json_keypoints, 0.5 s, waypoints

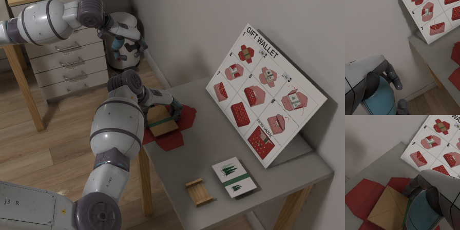R 610 263 841, 1 -1 -100, 96 27 0, 89, tips 22 3 153, 30 112 155, 5 113 154. L 541 513 929, 0 -1 -100, -96 -27 0, 12, tips 25 -35 133, 26 -81 135, 8 -54 93. Camera 491 -621 1820, 13 67 -73, 98 -18 0
{"right": {"points": [609.6, 263.7, 961.1, 557.7, 248.6, 840.9, 662.7, 277.6, 841.3], "thumb": [21.5, 3.1, 153.2], "index": [29.5, 112.1, 154.7], "middle": [5.5, 112.6, 154.2]}, "left": {"points": [540.9, 514.1, 1049.4, 525.3, 509.1, 929.5, 556.3, 517.6, 929.4], "thumb": [24.5, -34.9, 133.3], "index": [26.2, -80.8, 135.4], "middle": [8.4, -54.2, 92.8]}}

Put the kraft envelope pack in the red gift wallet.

{"right": {"points": [610.4, 264.0, 960.9, 556.7, 248.4, 841.2, 663.5, 277.9, 840.7], "thumb": [21.5, 2.0, 153.1], "index": [29.5, 113.1, 154.7], "middle": [5.5, 113.1, 154.6]}, "left": {"points": [541.6, 514.4, 1049.0, 525.9, 509.3, 929.0, 557.0, 517.9, 928.9], "thumb": [24.5, -35.1, 134.1], "index": [26.3, -81.1, 135.3], "middle": [8.4, -54.2, 92.9]}}
